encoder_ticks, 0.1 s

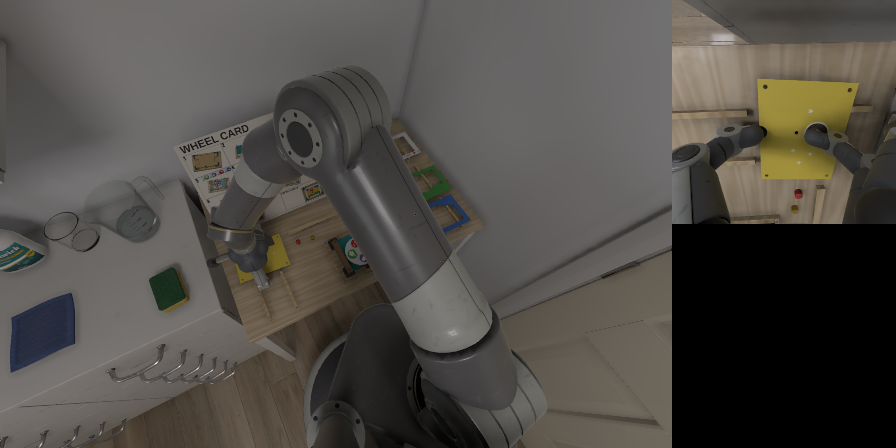R joints -54 50 23 108 -51 33 57, 216 495 11, 3 2 -100, 74 67 4, 49, tips 0 -37 160, 30 125 157, 0 35 162, -30 125 157. Torso joints 830. Base. Head 20 62. Camera 0 179 860, 44 16 -88, 35 -94 0
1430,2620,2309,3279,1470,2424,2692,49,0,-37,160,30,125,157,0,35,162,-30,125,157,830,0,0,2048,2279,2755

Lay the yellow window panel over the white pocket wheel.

1430,2621,2309,3279,1470,2424,2693,41,0,-33,157,30,124,157,0,31,160,-30,125,157,830,0,0,2048,2279,2755
